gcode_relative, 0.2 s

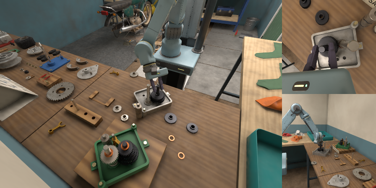R 581 104 96, 40 50 -76, 78 -63 -1, 28. Base. Camera 1006 273 538, -60 -35 -72, -48 88 -3

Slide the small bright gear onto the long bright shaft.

G91 G1 X1.7 Y-1.2 Z43.7 A0.0 B0.0 C0.0 S27.1
